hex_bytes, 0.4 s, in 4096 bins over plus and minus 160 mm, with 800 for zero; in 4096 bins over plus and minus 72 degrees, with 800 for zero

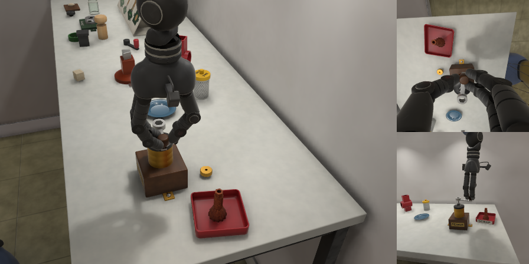R -59 438 578, -3 100 8, -98 -1 -22, 9, tips 0 -17 176, 15 15 177, -15 15 178. Base. Camera 618, 1 59 80, 100 -2 0

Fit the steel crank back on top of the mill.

8328058CF800800800FFF800800800800800800800800800800800800
